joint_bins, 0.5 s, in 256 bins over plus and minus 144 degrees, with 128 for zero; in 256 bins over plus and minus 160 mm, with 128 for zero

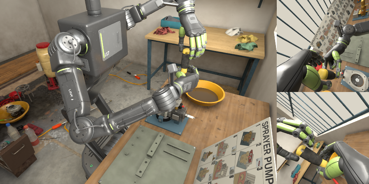R joints 39 30 -34 100 110 -50 36, 453 14 1110, -48 88 -5, 88 47 -4, 20, tips 16 30 124, 25 64 125, 7 65 125, -10 43 56, -22 42 51. L joints 119 31 -93 106 96 -65 38, 451 12 1185, -1 1 -100, -76 65 1, 58, tips 15 -11 125, 21 -83 126, 4 -83 125, -12 -84 122, -27 -86 109. Torso joints 453. Base. Camera 604 -639 1476, -40 70 -60, 87 48 -2

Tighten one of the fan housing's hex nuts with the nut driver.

128 128 128 128 128 128 128 13 128 128 128 128 128 128 128 128 128 128 128 128 128 128 128 127 128 127 129 126 129 129 153 128 128 128 128 128 128 128 128 128 128 128 128 128 128 128 128 128 128 128
